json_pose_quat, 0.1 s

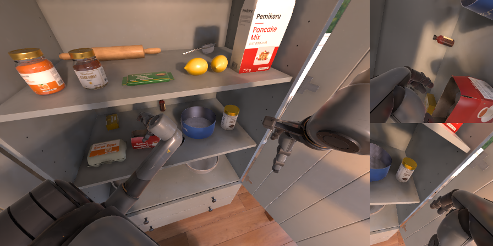R 460 -71 239, 0 0 -100, 100 0 0, 96, tips 17 -13 122, 29 106 123, 6 107 125, -18 107 121. L 437 438 104, -18 57 -80, -77 -59 -24, 89, tips 17 6 123, 28 -100 125, 6 -100 125, -17 -100 121. Camera 124 41 551, 66 37 -65, 49 -87 0
{"right": {"position": [0.460, -0.071, 0.239], "rotation": [0.000, -0.707, -0.708, 0.000], "gripper": 0.096, "thumb": [0.017, -0.013, 0.122], "index": [0.029, 0.106, 0.123], "middle": [0.006, 0.107, 0.125], "ring": [-0.018, 0.107, 0.121]}, "left": {"position": [0.437, 0.438, 0.104], "rotation": [0.234, -0.866, 0.389, 0.211], "gripper": 0.089, "thumb": [0.017, 0.006, 0.123], "index": [0.028, -0.100, 0.125], "middle": [0.006, -0.100, 0.125], "ring": [-0.017, -0.100, 0.121]}}

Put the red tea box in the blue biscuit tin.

{"right": {"position": [0.461, -0.071, 0.239]}, "left": {"position": [0.441, 0.441, 0.091], "rotation": [0.219, -0.878, 0.381, 0.188], "gripper": 0.090, "index": [0.029, -0.100, 0.125], "ring": [-0.018, -0.100, 0.121]}}
